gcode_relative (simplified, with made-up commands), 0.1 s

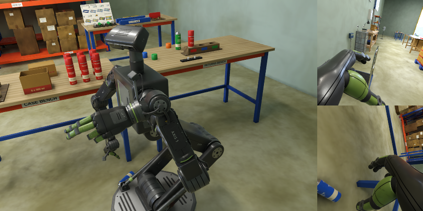R 114 -434 322, -39 -22 -90, 49 -87 0, 84, tips 15 -3 124, 23 96 126, 6 97 125, -10 40 66, -22 39 60. L 335 395 1078, 60 -56 -57, -80 -49 -36, 96, tips 15 12 123, 23 -106 124, 6 -106 125, -10 -40 66, -21 -39 59. Base. Camera 396 1064 1472, -36 -81 -46, -90 43 -6

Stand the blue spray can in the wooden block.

T1 G91 G1 X-0.4 Y0.0 Z-12.0
T2 G91 G1 X0.6 Y-0.5 Z-11.9
